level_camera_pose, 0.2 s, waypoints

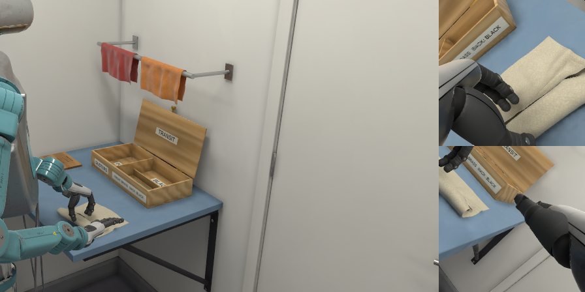R -293 839 1223, 19 91 36, 43 -41 81, 30, tips 55 104 75, 27 144 97, 5 154 102. L -404 842 1420, 0 100 0, -60 0 -80, 44, tips 15 -17 124, 21 -76 126, 4 -77 125. Base. Camera 1675, 3 36 93, 100 -9 0
R427710556519591536543459581030t500500500i500500500m500500500 L399711605500600500440500420044t500500500i500500500m500500500 B500500500

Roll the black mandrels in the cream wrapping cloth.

R427710556519591536543459580029m500499500 L399706605500600500441500420045
